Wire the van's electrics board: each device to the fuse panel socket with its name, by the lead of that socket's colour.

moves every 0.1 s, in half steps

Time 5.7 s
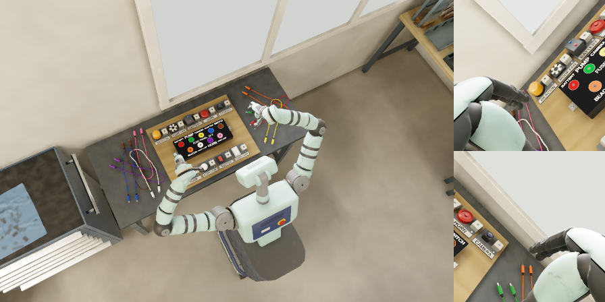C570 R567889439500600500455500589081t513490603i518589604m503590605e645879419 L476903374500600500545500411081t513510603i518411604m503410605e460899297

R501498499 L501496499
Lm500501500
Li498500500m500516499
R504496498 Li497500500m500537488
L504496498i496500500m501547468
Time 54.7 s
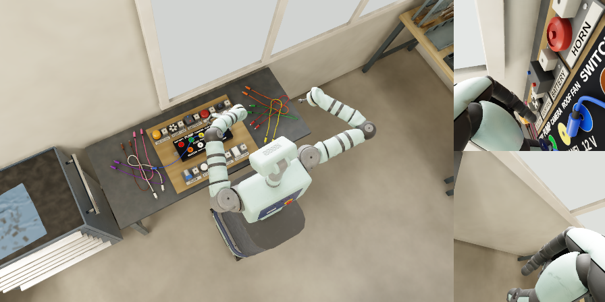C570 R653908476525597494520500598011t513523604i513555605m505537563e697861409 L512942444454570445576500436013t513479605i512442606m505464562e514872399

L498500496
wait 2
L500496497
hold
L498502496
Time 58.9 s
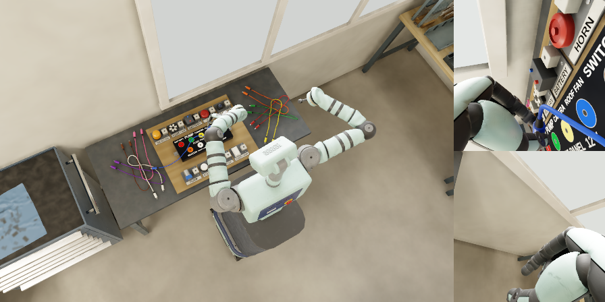C570 R653908476525597494520500598011t513523604i513555605m505537563e697861409 L511941443453569445577501436002t513472605i514451606m505462553e515871399

L501492496501510499500
L501488496503522497500
L500482492507536493500e450478487
L500478492509546487500
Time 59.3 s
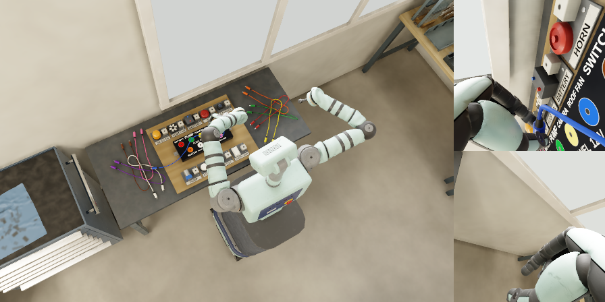C570 R653908476525597494520500598011t513523604i513556605m505537563e697861409 L512940443446571455565500424002t513472605i514451606m505462553e508867397

L500476492510550480500t502486495i502514495
L498476490514548472500t502484494i503516494
L495476490515544465500t502481493i503518492
L494478492514540458500t503480492i503521491
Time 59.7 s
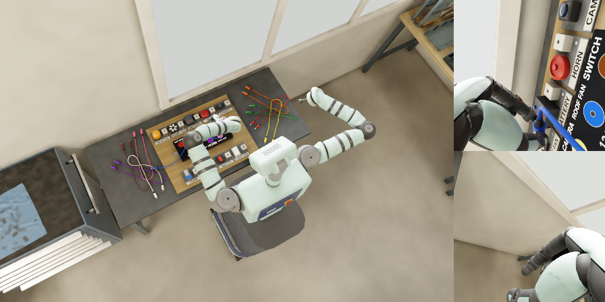C570 R653908476525597495520500598011t513523604i513555605m505537563e697861409 L512936443448583479537499407001t513471604i516451606m505462553e487863388

L494478495512534451500t503479491i501523489
L493478496510528447500t505477490i503524488
L490482496509524446500i505524489
L491484498506520443500
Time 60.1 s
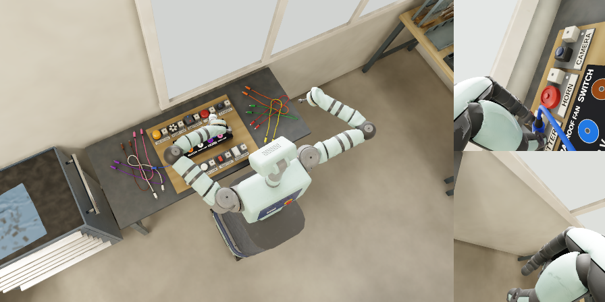C570 R653908476525597494520500598011t513523604i513555605m505537563e697861409 L512931443484599498510499400001t512470604i513451606m505462553e468867371

L493488499503516440500
L494492503501512439500
L494502503500510441500
L493510502500508438500
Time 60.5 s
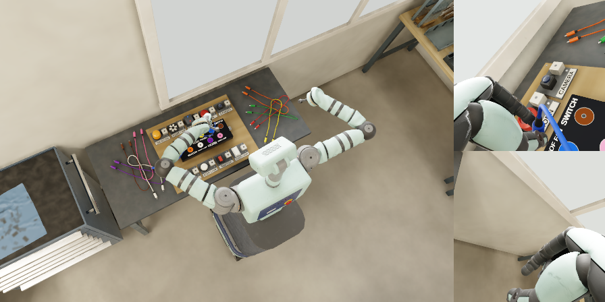C570 R653908476525597495520500598011t513523604i513556605m505537563e697861409 L512930443528596498498498400001t512470604i513451606m505462553e459875359

L492514500500504438500
L492516500499502442500
L494522500499502453500
L496528499500502467500
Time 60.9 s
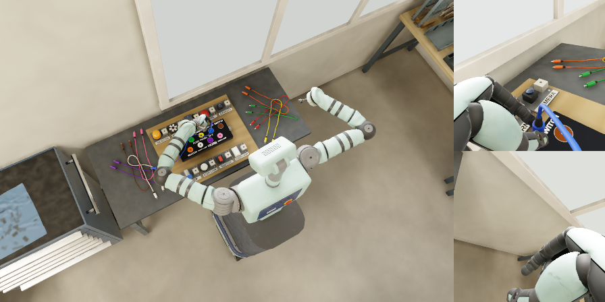C570 R653908476525597495520500598011t513523604i513555605m505537563e697861409 L512934444564576496495499400001t512470604i513451606m505462553e457890354

L500526497501500484500t504481493i504521491
L501518499t503488496i502514495
L501508499500500500500t503490497i502512496
hold
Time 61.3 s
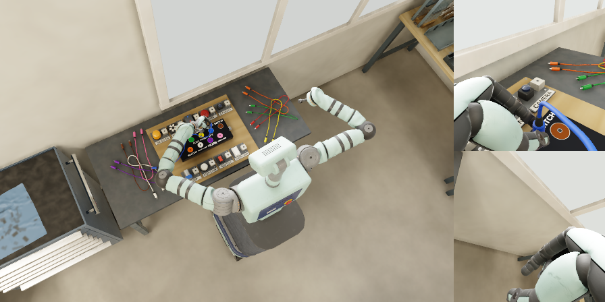C570 R653908476525597495520500598011t513523604i513555605m505537563e697861409 L512938444570572495494499400002t514471604i513451606m505462553e458896353

hold
L500510497t501489497
L500522497503500500500
L501532499504500501500
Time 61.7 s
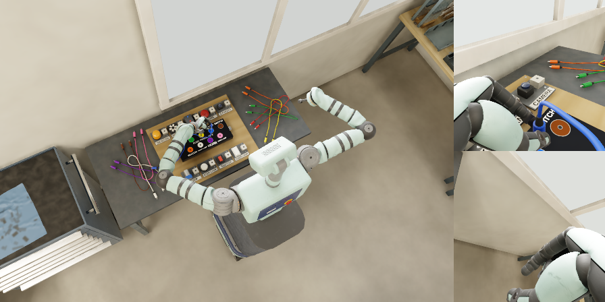C570 R653908476525597495520500598011t513523604i513555605m505537563e697861409 L512940444570572496494499400002t514471605i513451606m505462553e459898353

L501536499504500501500
L500528497
L500518497
L500510497
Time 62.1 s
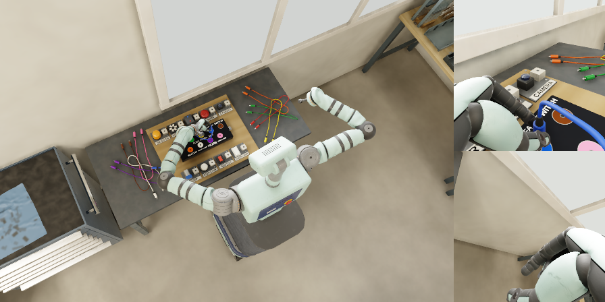C570 R653908476525597495520500598011t513523604i513555605m505537563e697861409 L512948444569572497494502400002t514471605i513451606m505462553e460903353

L500508497t500489496
L500506497
L501506496
Lt500486495i502514494
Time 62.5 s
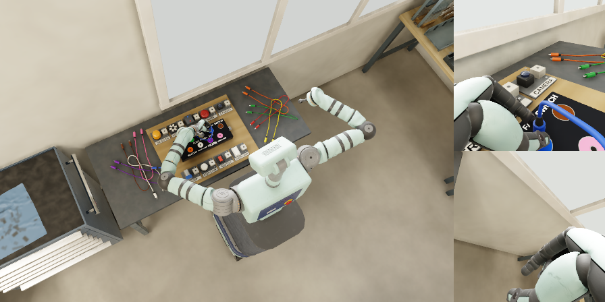C570 R653908476525597495520500598011t513523604i513556605m505537563e697861409 L512949444569572497494502400002t514471604i513451606m505462553e460904353

Lt500484494i503517493
Lt501482493i504519492
Lt501480492i504521491
L500502497t501477490i504524489
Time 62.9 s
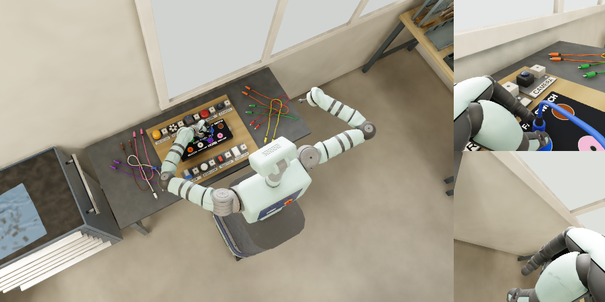C570 R653908476525597495520500598011t513523604i513555605m505537563e697861409 L512949444569572497494502400001t514471604i513451606m505462553e460904353

L498504496i505524489
L498506496
L498508496
L500512494
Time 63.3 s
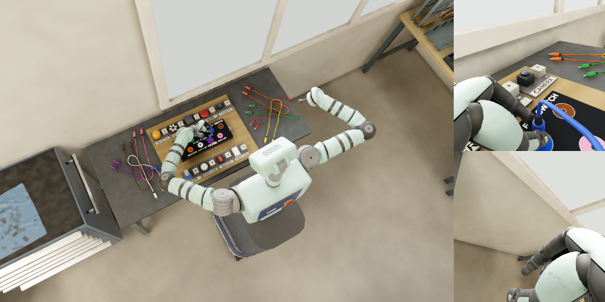C570 R653908476525597495520500598011t513523604i513555605m505537563e697861409 L512950444569572498494502400001t514470604i513451606m505462553e460905353

L500514494
L500516494
L500518494
L500518494
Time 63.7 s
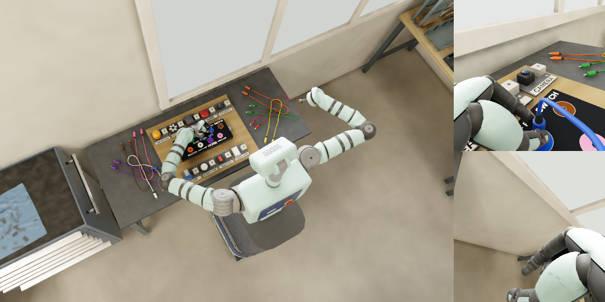C570 R653908476525597495520500598011t513523604i513555605m505537563e697861409 L512951444570572498495502400000t515470604i513451606m505462553e461906352

L500518494
L500518494
L501518493t499479491i505525488
hold
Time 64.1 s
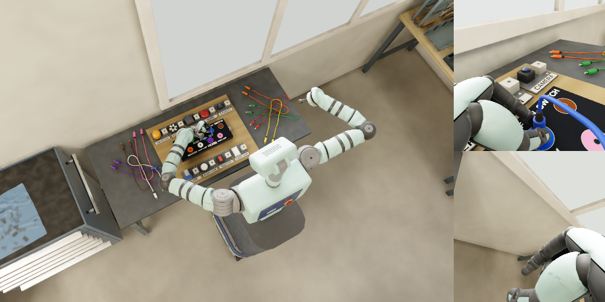C570 R653908476525597494520500598011t513523604i513556605m505537563e697861409 L512952444570572498494502400000t517469604i513451606m505462553e461907352

hold
hold
hold
hold
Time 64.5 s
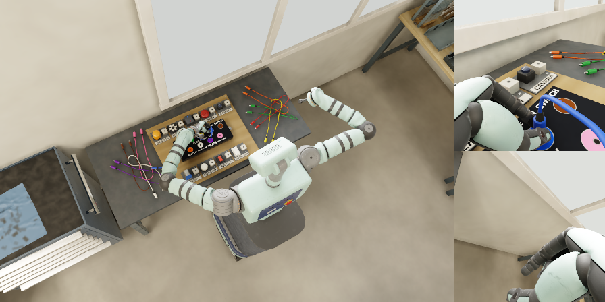C570 R653908476525597495520500598011t513523604i513555605m505537563e697861409 L512952444570572498495502400000t517469604i513451606m505462553e461907352

L500514494
hold
L501514493
hold
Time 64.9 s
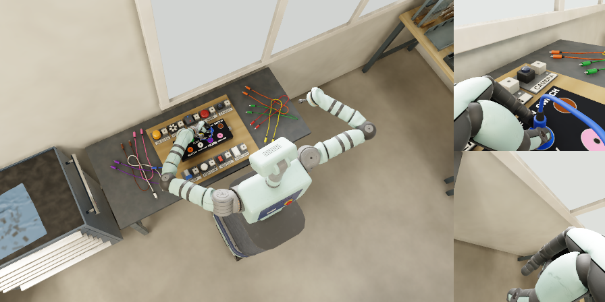C570 R653908476525597495520500598011t513523604i513556605m505537563e697861409 L512952444570572498495503400000t518469604i513451606m505462553e461907352

hold
L501508493
L503502494
L501498496
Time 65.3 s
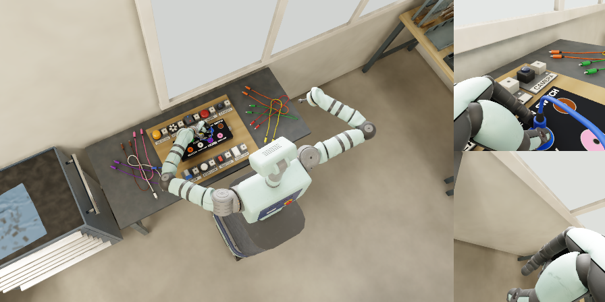C570 R653908476525597494520500598011t513523604i513556605m505537563e697861409 L512952444569572498494502400000t517470604i513451606m505462553e461907352

L501496496
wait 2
Lt500484494i504519492
Lt500494498i501507498
L501498496t500501500i500499500
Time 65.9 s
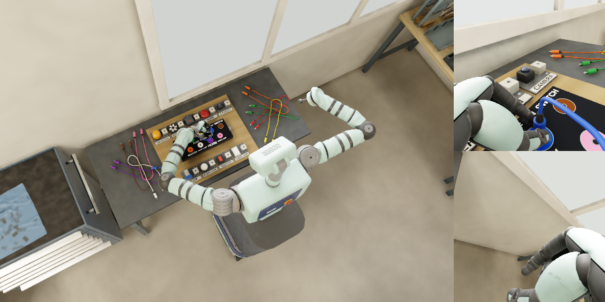C570 R653908476525597495520500598011t513523604i513555605m505537563e697861409 L512952444569572497494502400002t516470604i513449606m505462553e461906352

Lt500501500i500499500
Lt500502500i500499500
Lt500503500i500499500
Lt500506500i500495499m500500501
Lt498505500m500500502
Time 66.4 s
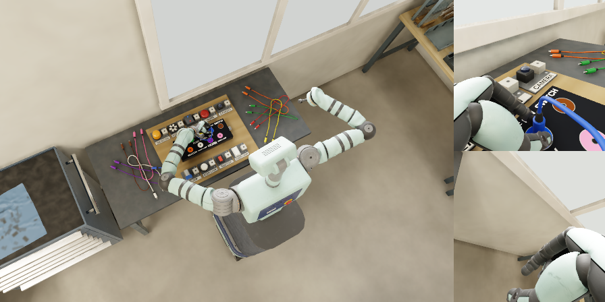C570 R653908476525597495520500598011t513523604i513555605m505537563e697861409 L512952443569572497494502400007t516474604i513446606m505462553e461906352

Li500497499m500501506
Lt498501500m500501504
L499494499t498500501i500501500m500502504
L489480498m500501503
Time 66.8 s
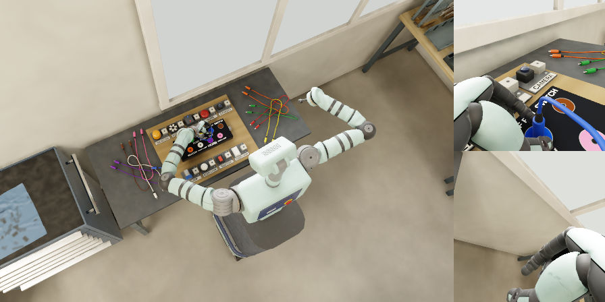C570 R653908476525597495520500598011t513523604i513555605m505537563e697861409 L512952443569572497494502400011t514477604i513443605m505464558e461906352

L477458498501500501500t499500500e490474496
L476428497502500504500m500500502e483448495
L473406491501500511500
L455416470500498527500m500499501
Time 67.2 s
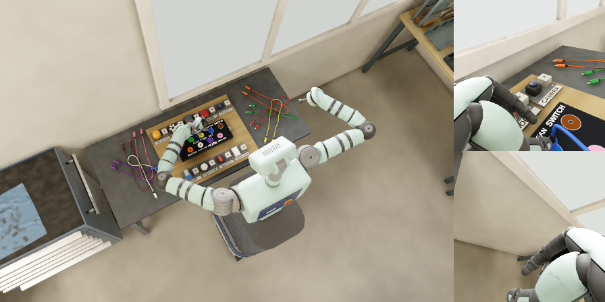C570 R653908476525597495520500598011t513523604i513556605m505537563e697861409 L507940443567574498494502400010t513477604i513444605m506465560e457895351

L434440445502498540500m500499501
L420464433502498545500
L414484428501496547500m500499501
L413492426499496548500
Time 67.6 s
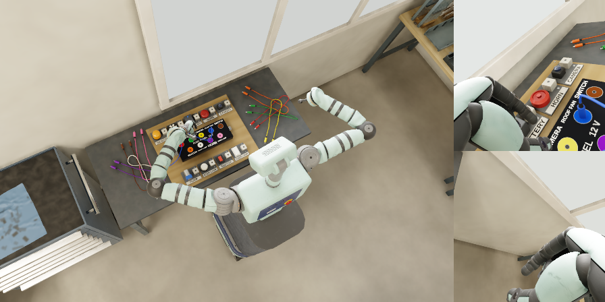C570 R653908476525597495520500598011t513523604i513555605m505537563e697861409 L489930430538592501497503400010t513477604i513444605m506464562e452879336

L414496425497498548500
L416498426497498548500
L414498428499496548500
L414500428499496548500
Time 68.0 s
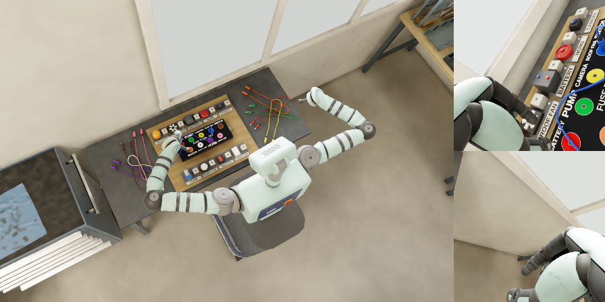C570 R653908476525597494520500598011t513523604i513556605m505537563e697861409 L469929415503600502499502400011t513477604i513444605m506463562e451870320

L416500426497498548500
L416506429497498548500
L417516430497496548500
L426540436497496548500
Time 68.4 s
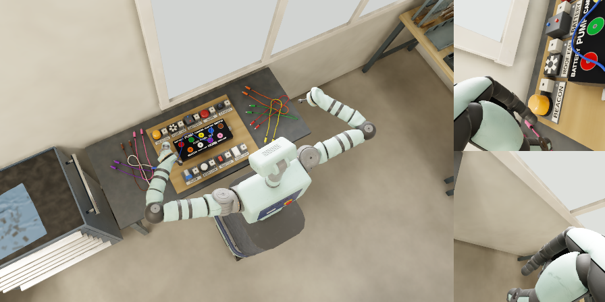C570 R653908476525597495520500598011t513523604i513556605m505537563e697861409 L448931399466594500501500400011t513477604i513444605m506463562e454866307

L438564446498496547500
L461582465498498541500
L484586482499498534500e486554528
L495568493500498521500
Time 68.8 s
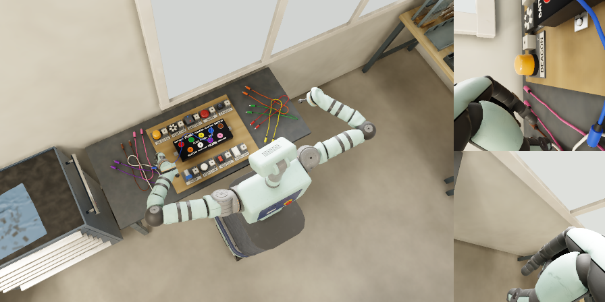C570 R653908476525597495520500598011t513523604i513556605m505537563e697861409 L438945391442581498503500400011t513477604i513444605m506463562e453873307

L501544499499500510500
L504522498
hold
hold
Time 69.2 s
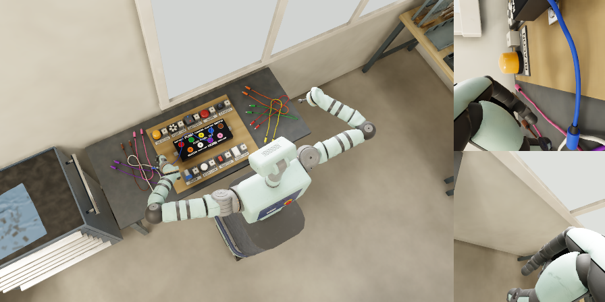C570 R653908476525597495520500598011t513523604i513555605m505537563e697861409 L438954391436577498503500400011t513477604i513444605m506463562e452878309

hold
L500498500
hold
hold
L501496501
